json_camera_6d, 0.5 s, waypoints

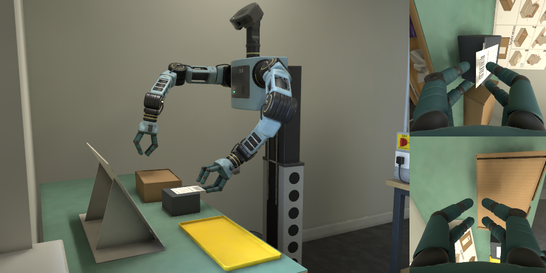R -261 65 1589, -19 98 6, 93 16 33, 13, tips 19 -15 131, 19 14 131, -19 15 131, -19 -14 131. L -1 185 1420, -76 58 -29, -49 -81 -33, 25, tips 19 20 131, 19 -21 131, -19 -21 131, -19 21 131. Base. Camera 456, -1 -99 -13
{"right": {"position": [-0.261, 0.065, 1.589], "rotation": [-0.317, -0.122, 0.940, 0.929, 0.158, 0.334], "gripper": 0.013, "thumb": [0.019, -0.015, 0.131], "index": [0.019, 0.014, 0.131], "middle": [-0.019, 0.015, 0.131], "ring": [-0.019, -0.014, 0.131]}, "left": {"position": [-0.001, 0.185, 1.420], "rotation": [0.424, 0.117, -0.898, -0.486, -0.807, -0.335], "gripper": 0.025, "thumb": [0.019, 0.020, 0.131], "index": [0.019, -0.021, 0.131], "middle": [-0.019, -0.021, 0.131], "ring": [-0.019, 0.021, 0.131]}, "base": [0.000, 0.000, 0.000]}

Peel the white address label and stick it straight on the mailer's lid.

{"right": {"position": [-0.261, 0.065, 1.590], "rotation": [-0.317, -0.122, 0.940, 0.929, 0.158, 0.334], "gripper": 0.013, "thumb": [0.019, -0.014, 0.131], "index": [0.019, 0.014, 0.131], "middle": [-0.019, 0.014, 0.131], "ring": [-0.019, -0.014, 0.131]}, "left": {"position": [-0.021, 0.193, 1.411], "rotation": [0.423, 0.118, -0.898, -0.489, -0.805, -0.337], "gripper": 0.025, "thumb": [0.019, 0.020, 0.131], "index": [0.019, -0.021, 0.131], "middle": [-0.019, -0.021, 0.131], "ring": [-0.019, 0.021, 0.131]}, "base": [0.000, 0.000, 0.000]}
